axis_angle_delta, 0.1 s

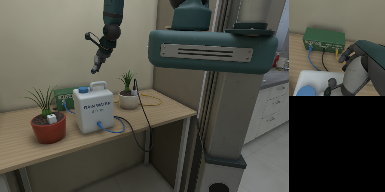R 473 -196 259, 31 35 -88, 35 -91 -24, 29, tips 16 17 107, 16 77 107, 7 43 74. Base. Camera 86 575 466, 14 -92 -35, -98 -17 4

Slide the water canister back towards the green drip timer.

position: -0.8 1.7 1.8; rotation: -0.48 0.01 0.88 9.7; gripper: 2.9; thumb: 0.0 0.0 0.0; index: 0.1 0.0 0.0; middle: 0.0 0.0 0.0
base: 0.0 0.0 0.0
